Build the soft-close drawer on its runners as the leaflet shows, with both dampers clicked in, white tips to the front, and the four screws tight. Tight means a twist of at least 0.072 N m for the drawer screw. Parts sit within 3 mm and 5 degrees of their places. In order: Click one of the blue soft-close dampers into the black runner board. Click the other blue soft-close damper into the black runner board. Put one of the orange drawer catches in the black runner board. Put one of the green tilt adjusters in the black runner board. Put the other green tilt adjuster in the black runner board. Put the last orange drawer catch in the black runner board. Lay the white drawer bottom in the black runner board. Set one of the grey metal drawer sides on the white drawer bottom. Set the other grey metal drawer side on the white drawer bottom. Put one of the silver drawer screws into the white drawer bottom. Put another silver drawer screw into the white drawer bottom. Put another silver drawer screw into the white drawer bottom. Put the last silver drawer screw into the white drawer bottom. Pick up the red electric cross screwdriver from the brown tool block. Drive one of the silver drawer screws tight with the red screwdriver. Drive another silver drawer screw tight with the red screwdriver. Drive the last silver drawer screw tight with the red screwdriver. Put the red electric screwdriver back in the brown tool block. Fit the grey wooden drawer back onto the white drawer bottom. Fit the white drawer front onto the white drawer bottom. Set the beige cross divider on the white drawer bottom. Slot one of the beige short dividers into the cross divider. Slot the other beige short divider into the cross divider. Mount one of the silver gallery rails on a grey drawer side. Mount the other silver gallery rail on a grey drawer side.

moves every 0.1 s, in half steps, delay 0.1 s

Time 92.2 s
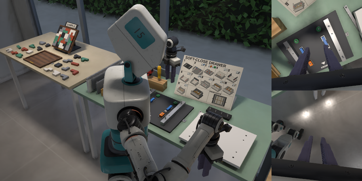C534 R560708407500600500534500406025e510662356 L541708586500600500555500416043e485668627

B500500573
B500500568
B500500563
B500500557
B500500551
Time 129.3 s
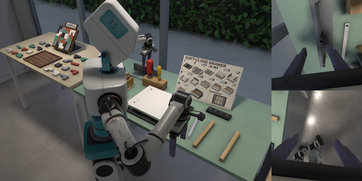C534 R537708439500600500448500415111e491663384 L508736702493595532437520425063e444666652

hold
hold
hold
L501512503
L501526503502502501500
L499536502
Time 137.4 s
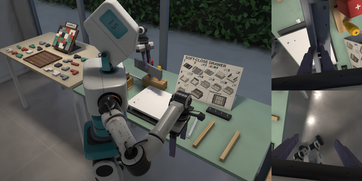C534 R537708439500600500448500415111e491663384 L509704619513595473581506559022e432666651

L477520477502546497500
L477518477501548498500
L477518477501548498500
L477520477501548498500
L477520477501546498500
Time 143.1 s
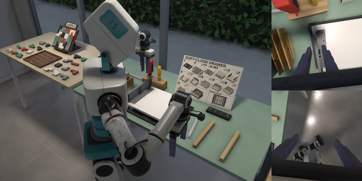C534 R537708439500600500448500415111e491663384 L504708616500600500578500437032e442663652

B500500525
L499500502 B500500536
R501500503 B500500545
L497500501 B500500553
B500500560
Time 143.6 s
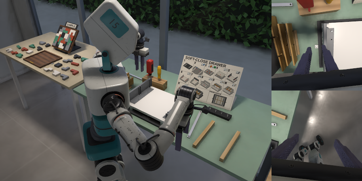C534 R544708450500600500458500409111e505662390 L492708623500600500584500446032e427663651

B500500566
L499500502 B500500571
B500500575
B500500578
R502500501 B500500579
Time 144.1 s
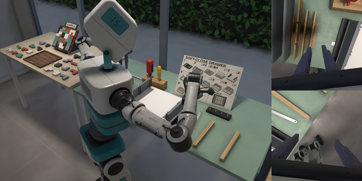C534 R557708479500600500482500402111e534662411 L462708633500600500595500469032e391663643

B500500578
B500500575
B500500572
R498500499 B500500568
B500500562
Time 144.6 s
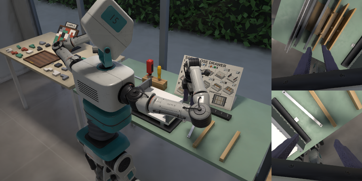C534 R561708515500600500512500401111e560662443 L426708634500600500600500498032e355663624

B500500555
B500500546
B500500537
R501500498 L503500499 B500500528
B500500518
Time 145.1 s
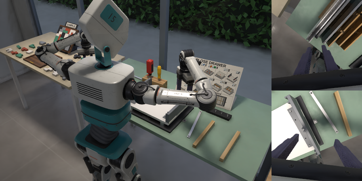C534 R558708539500600500531500405111e571662468 L402708629500600500598500518032e335663605

B500500508
R501500498 L502500501
hold
hold
hold
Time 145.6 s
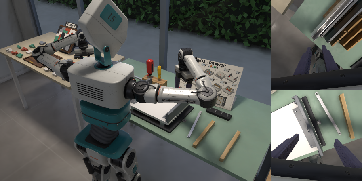C534 R558708543500600500534500406111e572663472 L399708628500600500598500521032e333663602

R511496504500500500460
R528494512500500500460
R550512522500500500460
R569534529
R578550532500498500460
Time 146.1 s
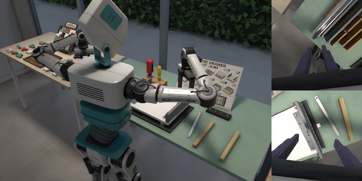C534 R564708545499600500534500406100e573662474 L399708628500600500598500521032e333663602

R580556533501498498460
R580558533501500498460
R582558534501500498460
R582560534502500497460
R582560534
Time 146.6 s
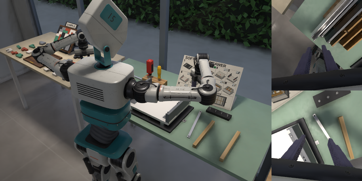C534 R585723554498600499535500406071e575664481 L399708628500600500598500521032e332663602

R580560533
R579560535501498498471e502504555
R572562531e503508558
R563558528
R543550518
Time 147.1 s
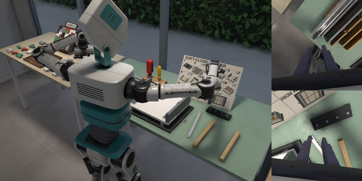C534 R607739563499600500536500407031e576667496 L399708628500600500598500521032e332663602

R522538510
R509520505
hold
hold
hold
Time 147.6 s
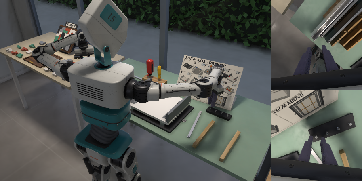C534 R613748566499600500536500407025e576670502 L399708628500600500598500521032e332663602

hold
hold
R497516501
R497532501498500499500
R499536502
R500532500
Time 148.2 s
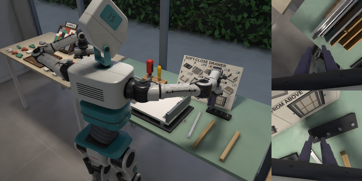C534 R612752566500600499536499407025e575671502 L399708628500600500598500521032e333663602

R500520500
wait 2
R500498500500500500475
hold
R500500500
hold
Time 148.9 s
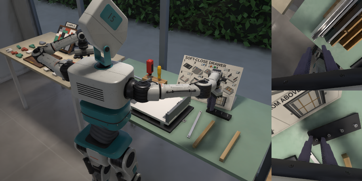C534 R612755566500600499536499407025e575673503 L399708628500600500598500521032e333663602

hold
hold
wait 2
R498482499
R497460501500498500500
R488438500500490500500
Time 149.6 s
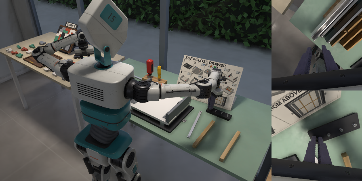C534 R612753566500600499536499407008e575672503 L399708628500600500598500521032e333663602

R474426501500478500500
R456428500500464500500
R440438499499450502500
R427444501499440502500
R418444501499432502500
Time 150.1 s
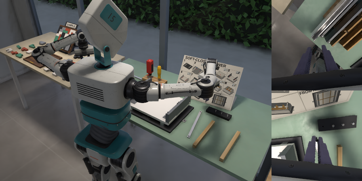C534 R601735566501600500564499423008e576666496 L399708628500600500598500521032e333663602

R412442499499428502500
R411442501499426502500e498480487
R411442501498426503500
R412442499498428503500
R414446500499430502500
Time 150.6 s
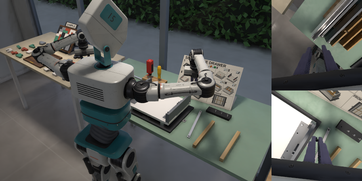C534 R577718566501600500598499481008e576662492 L399708628500600500598500521032e333663602

R418460501499432502500
R431502503498442503500
R447546503498456503500
R469578501499474502500
R488588500502490501500e502520489
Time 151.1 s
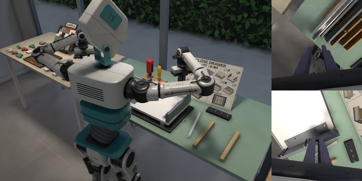C534 R559719567501600499594500533008e576661494 L399708628500600500598500521032e333663602

R496574500502498501500
R500548500
R500524500
hold
hold
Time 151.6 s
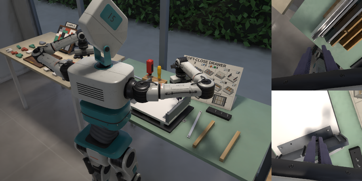C534 R558733566500600500593500535008e576665493 L399708628500600500598500521032e332663602

hold
R499508502
R499518502
R499520502
R498518503
R499518502
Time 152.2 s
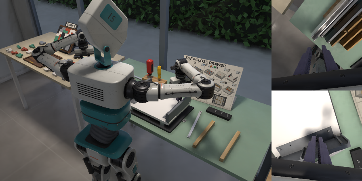C534 R558736567500600500594500535008e576666494 L399708628500600500598500521032e332663602

R500518500
R500514500
R500510500
R500508500
R500508500
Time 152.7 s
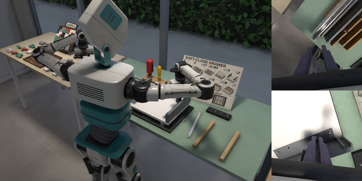C534 R558740567500600500594500535008e576667494 L399708628500600500598500521032e332663602

hold
hold
hold
R500502500
R500508500
R500512500
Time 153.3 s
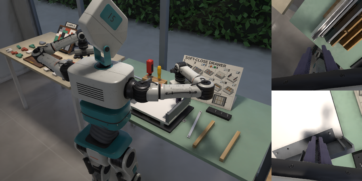C534 R558742567500600500594500535008e576668494 L399708628500600500598500521032e332663602

R500510500
R500510500
R500512500
R500512500
R500510500
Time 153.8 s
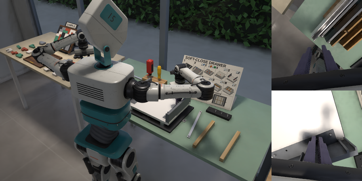C534 R558745567500600500594500535008e576669495 L399708628500600500598500521032e332663602

hold
hold
R500500500500500500514
R500500500500500500510
hold
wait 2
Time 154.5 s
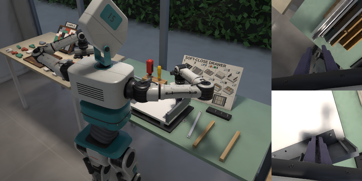C534 R558746567500600500594500535014e576669495 L399708628500600500598500521032e332663602

hold
hold
R500482500
R500460500
R500436500
R500418500500500500506
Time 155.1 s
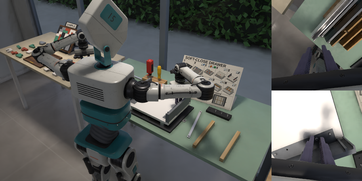C534 R558741567500600500594500535018e576668494 L399708628500600500598500521032e332663602

R504404500500502500500e498468503
R513404498499508502500e498466499
R528424496499522502500
R548454493498536499500
R568492491498548499500
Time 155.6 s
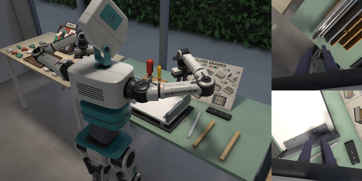C534 R561718567500600501596500528024e575661493 L399708628500600500598500521032e332663602

R580524491500556500500
R588544489500562500500
R592548489500566500500
R592548489500566500500
R592548489499566497500
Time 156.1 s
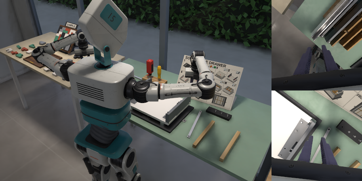C534 R583723564499600500596501474024e576663490 L399708628500600500598500521032e332663602

R592548489499566497500
R591548491501566498500
R586546492501562498500
R580544491499556497500e500506528 Le500502500
R567542493499548497500
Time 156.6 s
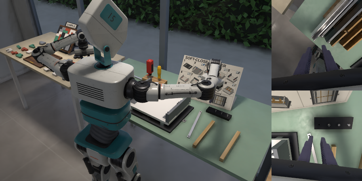C534 R608736561499600500563501422024e576667494 L399708628500600500598500521032e332663602

R553540497502538497500
R533540499501524498500
R518532501501512498500
R506518501
hold
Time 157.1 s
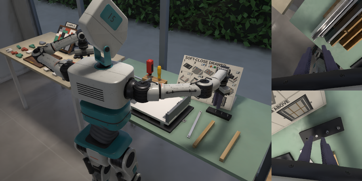C534 R620747560499600500536500407024e576670500 L399708628500600500598500521032e333663602

R500500500
hold
R502502501
R500514500
R499528502498500499500
R499534502
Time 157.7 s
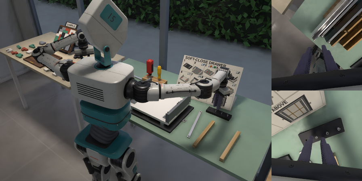C534 R620749560500600500536500407024e576671500 L399708628500600500598500521032e333663602

R498532499
R500518500
R500506500
hold
R501500498500500500476
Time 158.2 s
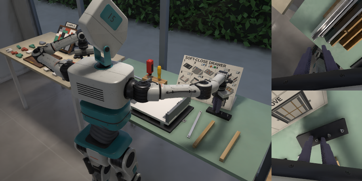C534 R620755560500600499536499407024e575673502 L399708628500600500598500521032e333663602

hold
hold
hold
hold
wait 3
R500482500
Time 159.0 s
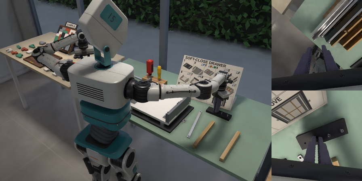C534 R620755560500600499536499407008e575673502 L399708628500600500598500521032e333663602

R497462501
R480442498500496500500
R462430494500492500500
R438434487500488500500
R419444484499486502500
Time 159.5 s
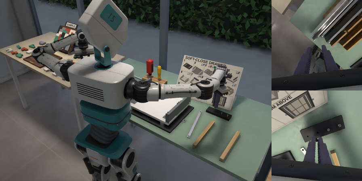C534 R616744559501600500539499408008e576669496 L399708628500600500598500521032e333663602

R408452483499484502500
R405458484500482504500
R402462484500482504500
R401462483498482503500
R402460482499482502500
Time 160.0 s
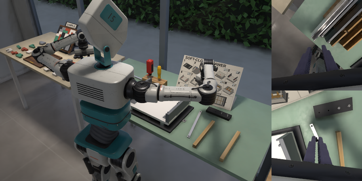C534 R592730555501600501552500415008e575666481 L399708628500600500598500521032e333663602

R402462482498482503500
R401462483498482503500
R401462483498482503500
R401464483499482502500e498484499
R401470483499480502500
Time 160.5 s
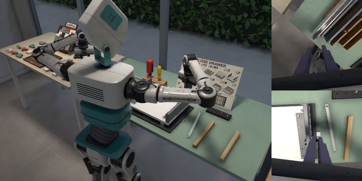C534 R565719550501600500566499425008e573665476 L399708628500600500598500521032e333663602

R403496483498480503500
R411528485498484503500
R439558489500490504500
R466576494501494503500
R487566499
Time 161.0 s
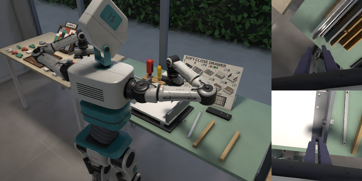C534 R542722545501600500577499436008e574663478 L399708628500600500598500521032e333663602

R496544500
R500522500
hold
hold
hold
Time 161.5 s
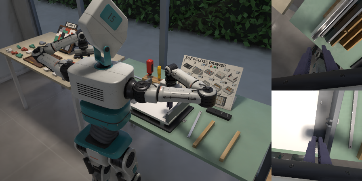C534 R540733545500600500577500437008e574666478 L399708628500600500598500521032e333663602

R499508502
R499518502497498501500
R499522502
R501520503
R501520503
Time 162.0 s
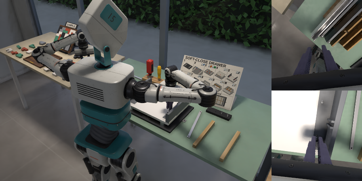C534 R540737546500600499578499437008e574667479 L399708628500600500598500521032e333663602

R500520500
R500514500
R500508500
R500508500
R500508500
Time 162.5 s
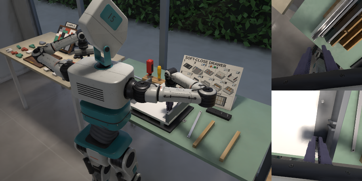C534 R540741546500600499578500437008e574668479 L399708628500600500598500521032e333663602

hold
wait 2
R500502500
R500506500
R500510500
R500512500
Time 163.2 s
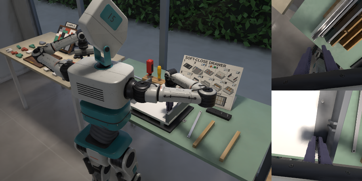C534 R540742546500600499578500437008e574668480 L399708628500600500598500521032e333663602

R500512500
R500512500
R500512500
R500510500
hold
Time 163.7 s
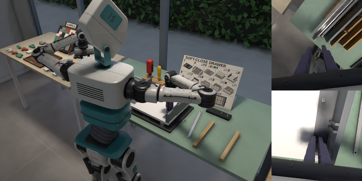C534 R540745546500600499578500437008e574669480 L399708628500600500598500521032e333663602

hold
R498502499500500500514
R498500499500500500510
hold
hold
hold
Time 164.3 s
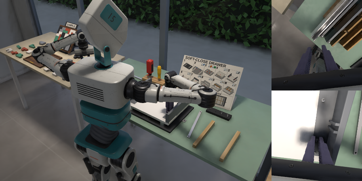C534 R540746546500600499578499437020e574669480 L399708628500600500598500521032e333663602

hold
hold
R502480501
R502458501
R500432500
R502412501500502500506e499474495
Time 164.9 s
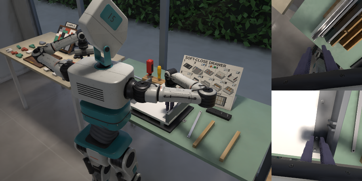C534 R540739546500600499578499437018e574668479 L399708628500600500598500521032e333663602

R511404502500510500500
R522408502499520502500
R540438503499536502500
R557472506500550500500
R573502506498560499500
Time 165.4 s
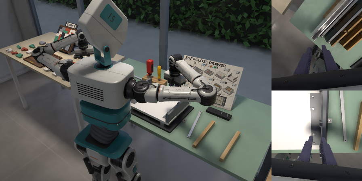C534 R547718546499600500563500422024e574663477 L399708628500600500598500521032e333663602

R580520506498568499500
R582528507500570500500
R584528508501570498500
R584528508499570497500
R581528508499572497500
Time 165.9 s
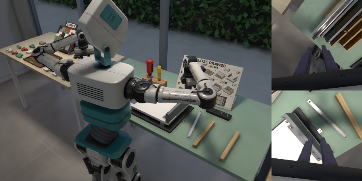C534 R569723548499600500503500400024e573665474 L399708628500600500598500521032e332663602

R581528508501570498500
R584528508501570498500
R584526508501570498500e503496518
R584526508499570497500e505496524
R581526508499570497500e506500529
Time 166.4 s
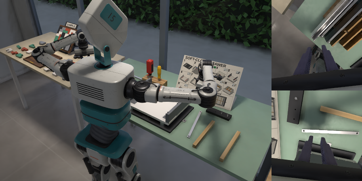C534 R592731550499600500440499420024e574666477 L399708628500600500598500521032e332663602

R581528508501570498500e507504532
R583526509501570498500e505500535
R582528507499570497500
R578526509499566497500
R571526509501560498500
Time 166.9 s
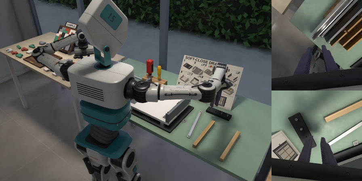C534 R614739552499600499403499476024e575666487 L399708628500600500598500521032e332663602

R559526507501552498500
R546528504499540497500
R532530505499526497500
R517530503501514498500
R508518502
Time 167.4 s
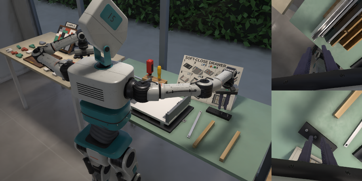C534 R627746553499600499401499514024e576669500 L399708628500600500598500521032e332663602

hold
hold
hold
R501514503
R501530505
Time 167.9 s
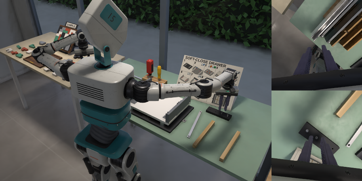C534 R628748554500600500401500515024e576670501 L399708628500600500598500521032e332663602

R500536504
R500530500498502499500
R500518500
R500506500501500498500
hold
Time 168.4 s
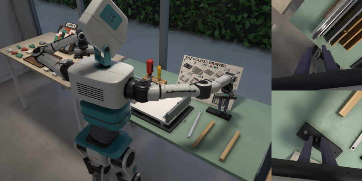C534 R628755554500600499401500516024e575673503 L399708628500600500598500521032e332663602

R500498500500500500476
hold
hold
hold
hold
